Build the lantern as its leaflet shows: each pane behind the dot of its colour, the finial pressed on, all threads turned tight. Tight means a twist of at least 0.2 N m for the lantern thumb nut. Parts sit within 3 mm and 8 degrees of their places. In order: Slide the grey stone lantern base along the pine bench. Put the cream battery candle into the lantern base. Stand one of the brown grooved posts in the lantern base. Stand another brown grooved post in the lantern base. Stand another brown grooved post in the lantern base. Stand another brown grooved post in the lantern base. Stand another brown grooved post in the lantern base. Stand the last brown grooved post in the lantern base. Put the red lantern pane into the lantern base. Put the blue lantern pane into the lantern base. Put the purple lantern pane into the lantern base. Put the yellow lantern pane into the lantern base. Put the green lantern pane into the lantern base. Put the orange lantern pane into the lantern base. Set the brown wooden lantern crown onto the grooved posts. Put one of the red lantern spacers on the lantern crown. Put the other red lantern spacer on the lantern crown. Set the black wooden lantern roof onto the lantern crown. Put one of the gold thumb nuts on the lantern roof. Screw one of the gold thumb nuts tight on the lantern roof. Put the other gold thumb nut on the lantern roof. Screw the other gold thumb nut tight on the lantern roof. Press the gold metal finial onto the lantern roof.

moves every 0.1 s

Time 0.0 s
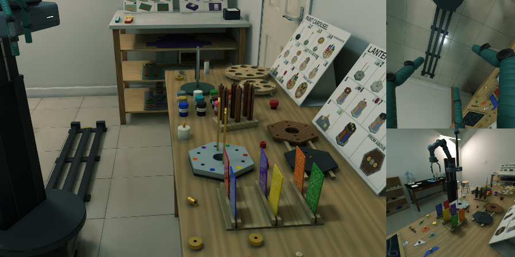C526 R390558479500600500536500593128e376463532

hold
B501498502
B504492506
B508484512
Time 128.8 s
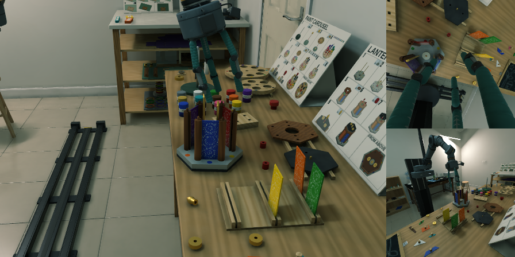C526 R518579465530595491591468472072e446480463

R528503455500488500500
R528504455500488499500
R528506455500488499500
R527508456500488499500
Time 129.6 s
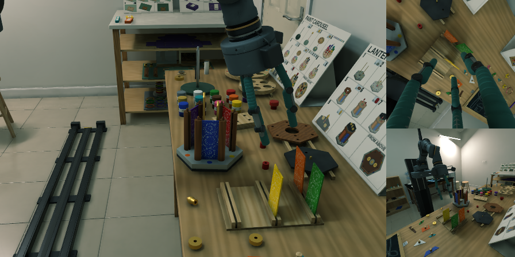C526 R542586428533594501594467504072e461499431

R516515479500494497500
R512515486500496497500
R507514493
R504512497
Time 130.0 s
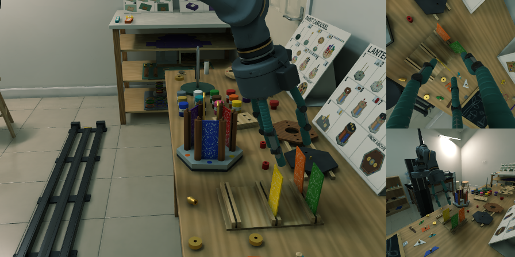C526 R547593421536593504593464510072e464509425

R502507500
hold
hold
hold
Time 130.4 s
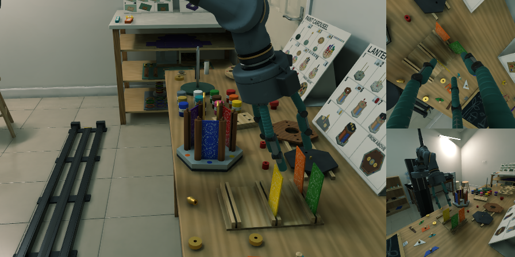C526 R547595421536593504593464510072e464510425

R501505500
R501511500
R502514500
R502514500
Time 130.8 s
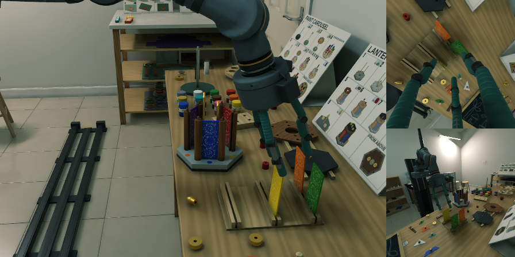C526 R548598421536593504593464510072e465514425

R502511500
R501508500
hold
hold
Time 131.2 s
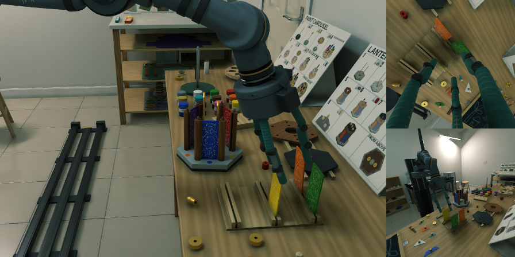C526 R548602421536593504593464510072e465517424

R500500500
hold
R500500500500500500485
hold
R500499500
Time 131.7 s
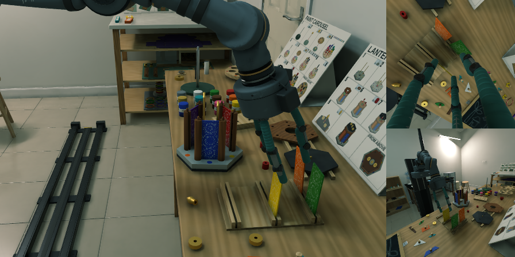C526 R548602421536593504593464510065e465517424

hold
hold
hold
R501498500
